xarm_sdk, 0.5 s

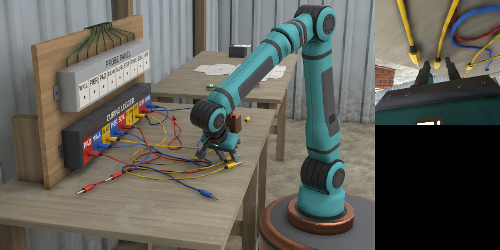R 451 285 16, -33 -52 -79, 84 -54 0, 38. Camera 594 1914 637, -1 -95 -30, -100 1 -1
arm.set_servo_cartesian([451.1, 284.6, 15.7, 179.7, 37.9, 57.0])
arm.set_gripper_position(293)

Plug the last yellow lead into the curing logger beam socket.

arm.set_servo_cartesian([450.6, 285.2, 15.4, 179.7, 38.1, 57.0])
arm.set_gripper_position(54)
